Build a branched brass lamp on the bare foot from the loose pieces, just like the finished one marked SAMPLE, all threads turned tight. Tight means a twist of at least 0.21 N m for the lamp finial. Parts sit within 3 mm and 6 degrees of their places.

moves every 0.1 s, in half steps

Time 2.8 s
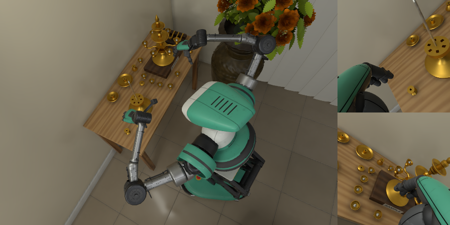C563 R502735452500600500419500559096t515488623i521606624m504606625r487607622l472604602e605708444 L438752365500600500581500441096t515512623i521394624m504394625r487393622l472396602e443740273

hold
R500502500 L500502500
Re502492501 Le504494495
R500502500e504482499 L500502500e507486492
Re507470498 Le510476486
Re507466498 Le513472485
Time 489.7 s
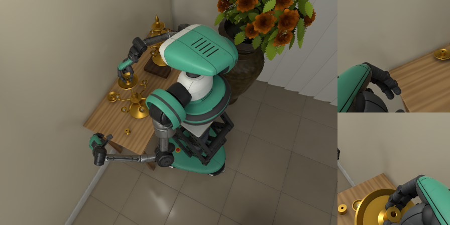C563 R422739424499594466400498497016t515530624i524559625m505563625r490543556l478541551e508725492 L384777350511590543583515446024t514473624i524434625m507434625r490460566l478460560e472774321

hold
hold
R500516500
R500538500
R502560501
R501566503
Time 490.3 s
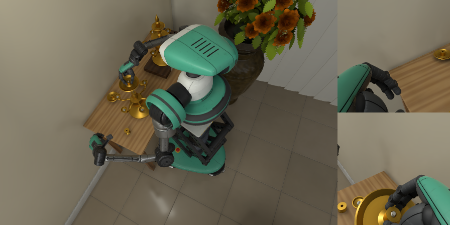C563 R422744424499594466400498497016t515530624i524559625m505562625r490543556l478541551e509729492 L384777349511590543583515446024t514473624i524434625m507434625r490460566l478460560e472774321

R499572502
R500572500
R501564503e515524498
R501552503e513518500
R499538502e509514499
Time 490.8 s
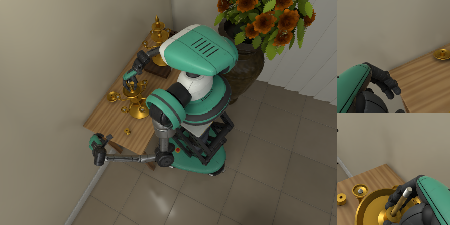C563 R422763424499594466400498496016t515530624i524559625m505562625r490543556l478541551e513737491 L384777349511590543583515446024t514473624i524434625m507434625r490460566l478460560e472774321

R500528500e507512498
R501514503
hold
hold
hold
Lt501504501i500494501m499504498
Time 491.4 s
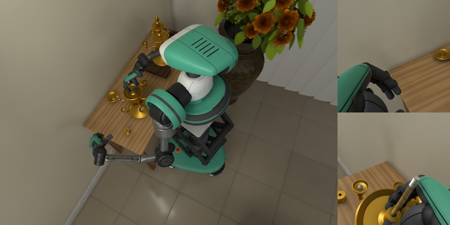C563 R422767424499594466400498496016t515530624i524559625m505562625r490543556l478541551e514739491 L384777349511590543583515446024t514473624i524434625m507434625r490460566l478460560e472774321

Lt500516502i498481502m499516486
Lt500529501i495469501m499521469
Lt500533499i492469498m500519459
Lt500525497i494478496m501507465
Lt501514497i496490497
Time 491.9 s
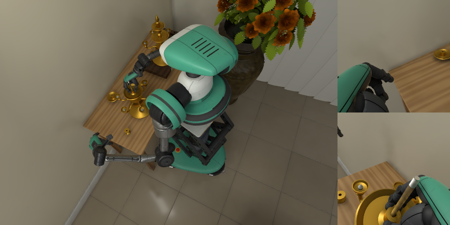C563 R422767424499594466400498496016t515530624i524559625m505562625r490543556l478541551e514739491 L384777349511590543583515446064t515507625i517398625m506457583r490460566l478460560e472774321

Lm500500492
Lm500500497
R500500500t502521493i497489496m500487494 Lt500497501i500502501
Rt500507498i499496499m501496498 Lt500491501i500508501
R500502500t500499500i500501500m500501500 Lt500489501i500511501
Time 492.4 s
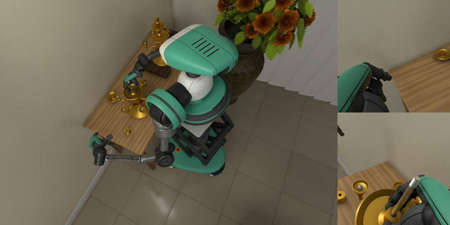C563 R422767424499594466400497497016t515529624i524559625m505562625r490543556l478541551e514739491 L384777349511590543583515446070t515511624i515396624m506457574r490460566l478460560e472774321

Rt500499500i500501500m500501500 Lt500488500i500512500
Rt500499500i500502500m500502500 Lt500489500
Rt500499500i500502500m500502500 Lt500488500i500508499
Rt500495500i500507500m500506500r500499501l500499501 Lt499493500
Rt500489500i500513500m500511500r500499502l501498503 Lt500494500i500507500
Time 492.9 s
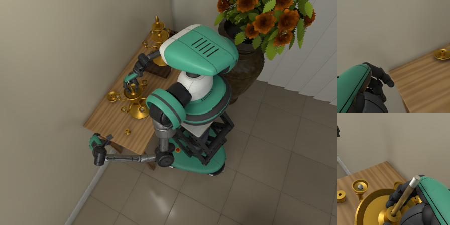C563 R422768424499594466400498497024t515526624i524564625m505566625r490543556l478541551e514739491 L384777350511590543583515446041t515491624i515414625m506457574r490460566l478460560e472774321

Ri500513500m501510500r500498506l500498505 Lt500499500i500502500
Rt500494500m501507500r500499504 Lt500494500i500507500m500500499l501500499
Rr500497504 Lt500499500i500503500m500499500l501501500
Rr500498503l500501503 Lt500497500i500505500m500500499
Rr500499503 Lt500501500i500499500m500500501
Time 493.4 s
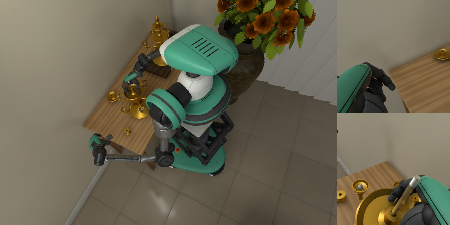C563 R422768424499594466400498497045t514517624i524577625m506577625r490539562l478539556e514739491 L384777350511590543583515446034t515487624i515420625m506456574r490460566l479461559e472774321

R502498501r500500502
R502496501r500500502l501500501
Rr500500502
R499494502r500501501
R500486506r500501501l500499501 Lt500499500
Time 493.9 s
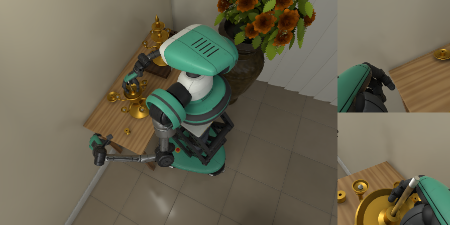C563 R422767424499594466400498497045t515517624i524577625m506577625r490539565l479540558e514738491 L384777350511590543583515446035t515488624i515419625m506456575r490460566l479461560e472774321

R500476508
R501470511
R502470515502502501500 L501502503500502500500
R500466527504506501500 L507518517499512496500
R500466540506512502500 L512536535496524492500
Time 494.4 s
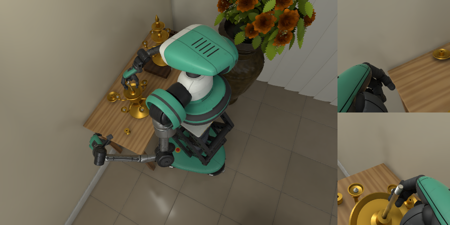C563 R422760428498595468400497498045t515517624i524577625m506577625r490540566l478539559e514735493 L385778351513590542581515444034t515487624i515419625m506456575r490460566l479461560e472774321

R498468560506520502500 L519552552493538489500
R497480579506526500500 L525562562490546491500
R496508593506532495500 L529568570490550493500
R496538599504536493500 L532570573492550493500
R495560599500538492500e530510511 L533566569493548496500
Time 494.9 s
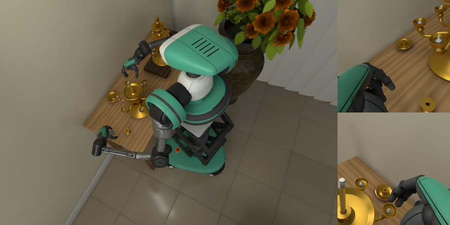C563 R421759448492596473402498522045t515517624i524577625m506577625r490540566l478539559e520733497 L392794366533591526555504416034t515487624i515419625m506456575r490460566l479461560e466773320

R494570592499540491500e527514508 L531558562494544498500
R493580584497542495500e523522501 L524546549494536500500
R494588574496542499500 L518538537496526501500
R498596562494544505500 L509522519497514501500
R505604552491546508500 L504508508
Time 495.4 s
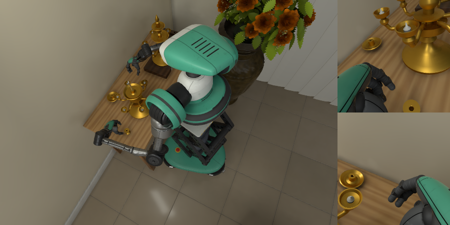C563 R419779468486595473416503555045t515517624i524577625m506577625r490540566l478539559e527740497 L397805377539591512529500404034t515487624i515419625m506456575r490460566l479461560e461773322

R516608543490546514500
R528606538489546515500
R539594535488540517500e562548483
R544578534488534519500e565538487
R539564529490526520500e559530487
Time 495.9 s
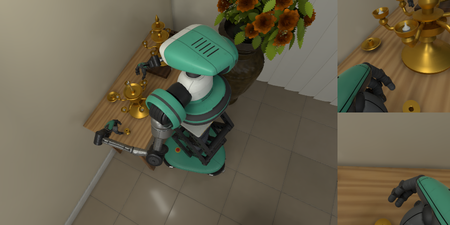C563 R424802478466590473439501579045t515517624i524577625m506577625r490540566l478539559e540753493 L397805377539591512529500404034t515487624i515419625m506456575r490460566l479461560e461773322

R530552518491518516500
R517530507495508511500
hold
hold
hold
hold
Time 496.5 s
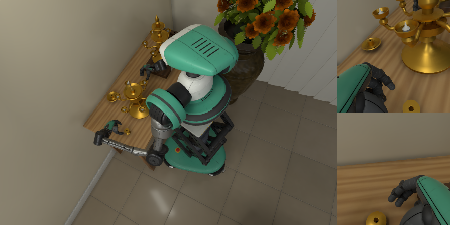C563 R429811481455585472447500585045t515517624i524577625m506577625r490540566l478539559e546756491 L397805377539591512529500404034t515487624i515419625m506456575r490460566l479461560e461773322

L508516500
L516534503
L522546503
L522544505
L518538503501500503500
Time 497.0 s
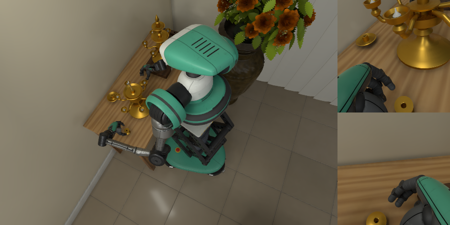C563 R429811481455585472447500585045t515517624i524577625m506577625r490540566l478539559e546756491 L401812377539591512529500404034t515487624i515419625m506456575r490460566l479461560e465774322

L513530504
L508518502
hold
hold
hold
Lt500495500i500506500
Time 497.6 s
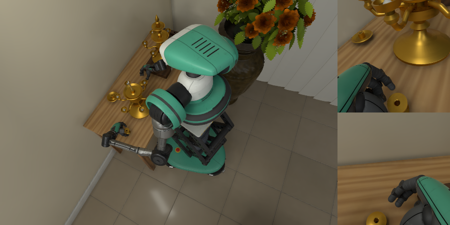C563 R429811481455585472447500585045t515517624i524577625m506577625r490540566l478539559e546756491 L403817378538592512529500404034t515487624i515419625m506456575r490460566l479461560e467774323

Lt500489500i500511500
Lt500488500i500512500
Lt500498500i500502500m500500499
Lt500495499i500505499m500500498r500499498l500499498
Lt501491498i501508498m500500497r500500497l500500497
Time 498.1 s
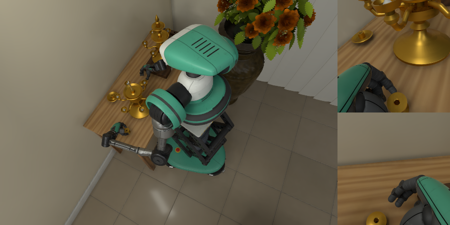C563 R429811481455585472447500585045t515517624i524577625m506577625r490540566l478539559e546756491 L403817378538592512529500404021t515478624i516429625m506456574r490460566l479461559e467774323

L500496500t501487497i501513497m500500497l501500497
L500490500i501511498m500500497r500500497l501500497
L500480500m500500497r500500497
L500474500i501511498m500500497l500500498
L500470500m500500497r500500497l500500498
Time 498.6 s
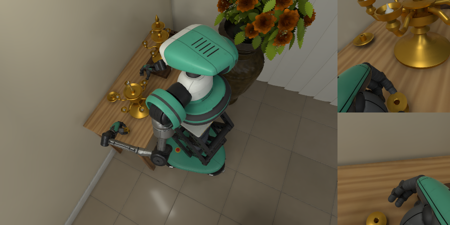C563 R429811481455585472447500585045t515517624i524577625m506577625r490540566l478539559e546756491 L403814378538592512529500404017t515475624i515431625m506456569r491460561l479461555e467774322

L500468500m500500497l500500498e497502501
L500468500
L502472501m500500497r499499498l500499498
L500478500
hold
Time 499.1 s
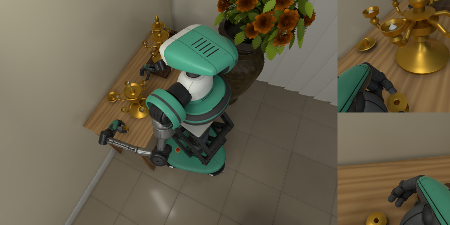C563 R429811481455585472447500585045t515517624i524577625m506577625r490540566l478539559e546756491 L403807378538592512529500404017t515476624i515431625m506456565r490460558l479460552e467774322

R500500500 Lm500499498r500499499l500499499
hold
hold
L501490498t500489498r500499499l500499499
L500478494
L499466491499500502500
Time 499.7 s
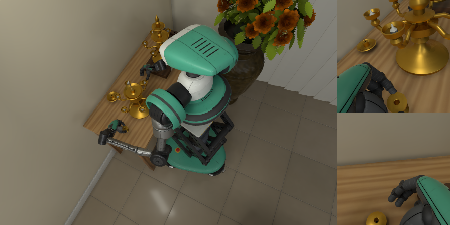C563 R429811481455585472447500585045t515517624i524577625m506577625r490540566l478539559e546756491 L403805377538592512529500404018t515476624i515431625m506455563r490458556l478458551e466774321

L500458492499500504500
L502448494498500506500
L503440497
L503428505499500504500
L503420511499500504500e476486484
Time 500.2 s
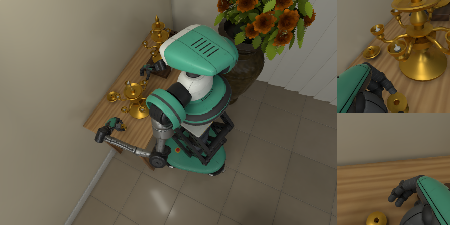C563 R429811481455585472447500585045t515517624i524577625m506577625r490540566l478539559e546756491 L403792376535593511530500404018t514476624i515431625m506455563r490458556l478458551e465772319

L506410521498500506500e465478477
L508404530e454468467
L511400539499502504500e442462472
L512400548e435466488
L514400555
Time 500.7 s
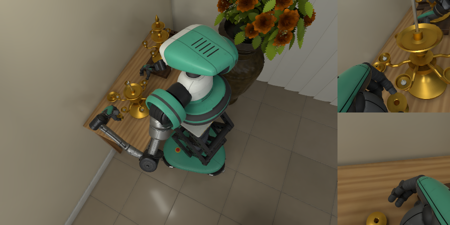C563 R429811481455585472447500585045t515517624i524577625m506577625r490540566l478539559e546756491 L405771383531595509529500404018t514476624i515431625m506455563r490458556l478458551e453765313

L513402559500502500500e421460505
L514404563500504500500e413442498
L515408565503504499500e413436504
L515414567503502497500e419442519
L513420567503502497500
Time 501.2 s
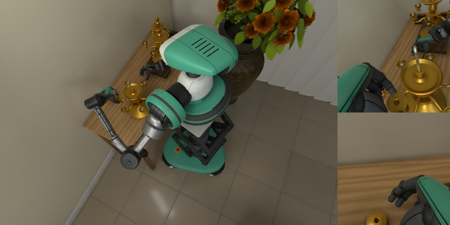C563 R429811481455585472447500585045t515517624i524577625m506577625r490540566l478539559e546756491 L409745400532594508526499403018t514476624i515431625m506455563r490458556l478458551e431751315

L512428564503504497500
L511438560504504495500
L510448555504502495500
L509456553504502495500
L508468549504502495500
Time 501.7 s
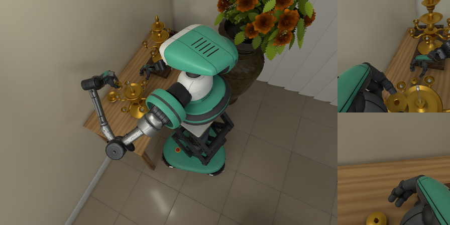C563 R429811481455585472447500585045t515517624i524577625m506577625r490540566l478539559e546756491 L412731414535593508523499403018t514476624i515431625m506455563r490458556l478458551e417740325

L508478542504502493500
L506490533502502494500
L504498526502502494500
L502500515
hold
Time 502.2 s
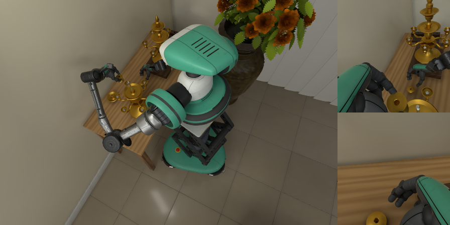C563 R429811481455585472447500585045t515517624i524577625m506577625r490540566l478539559e546756491 L413728422540591508521500402018t514476624i515431625m506455563r490458556l478458551e414739332

hold
hold
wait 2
L501498498t502489497r500499500
hold
hold
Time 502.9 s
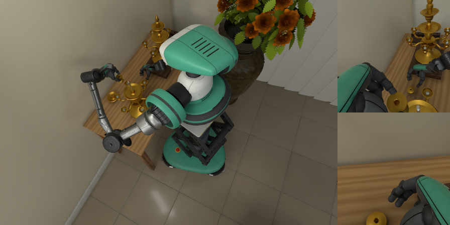C563 R429811481455585472447500585045t515517624i524577625m506577625r490540566l478539559e546756491 L413728422540591509521500402017t515475624i515431625m506455563r490458556l478458550e414739332

hold
L526504504502502501500
L550508507
L552514508501500503500
L536516505501500503500
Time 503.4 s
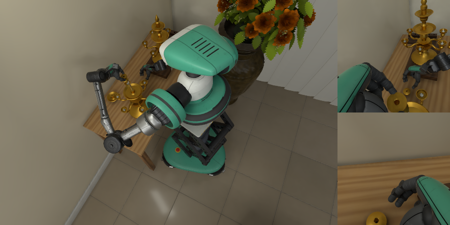C563 R429811481455585472447500585045t515517624i524577625m506577625r490540566l478539559e546756491 L420730423539592509521501402017t515475624i515431625m506455563r490457556l478458550e415741331

L518518501
L506516500
L500516500
L500516500
L500518500e509514497
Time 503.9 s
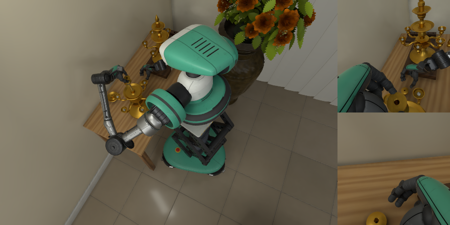C563 R429811481455585472447500585045t515517624i524577625m506577625r490540566l478539559e546756491 L422735424539592509520501402017t515475624i515431625m506455563r490457556l478458550e417743329

L500516500
hold
L500502500
hold
hold
hold
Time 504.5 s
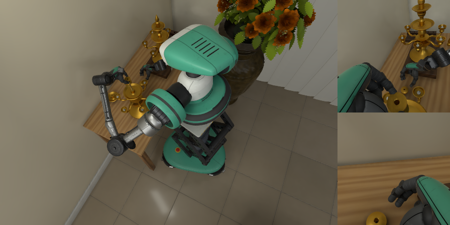C563 R429811481455585472447500585045t515517624i524577625m506577625r490540566l478539559e546756491 L422737424539592510520502402017t515475624i515431625m506455563r490457556l478458550e418745329

hold
L501520498
L501542498
L500560500
L500562500t500490498i502512497
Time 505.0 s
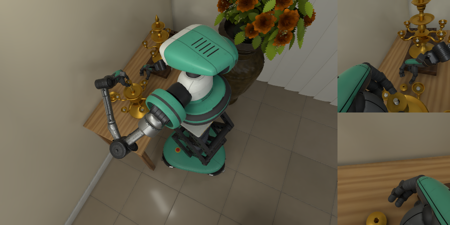C563 R429811481455585472447500585045t515517624i524577625m506577625r490540566l478539559e546756491 L422746424539592510520502402017t515476624i515431625m506455563r490457556l478458550e421747326

L500562500
L500554500
L500542500
L500530500
L501516498
